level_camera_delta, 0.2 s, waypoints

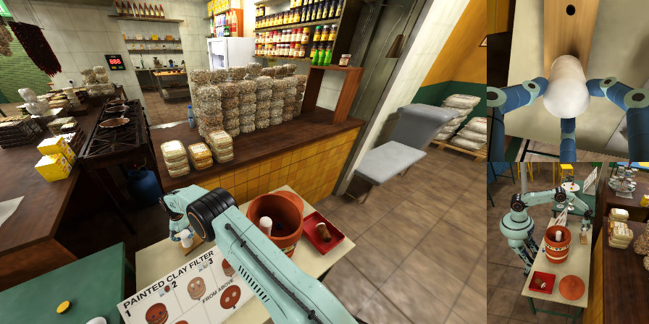R -297 768 456, 0 100 0, 30 0 -95, 44, tips 0 -32 146, 25 16 146, -24 14 146. Base. Camera 889, 0 58 82, 100 0 0

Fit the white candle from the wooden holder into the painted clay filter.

R509462500500500500485t500527488i468480481m531482481 B500500500
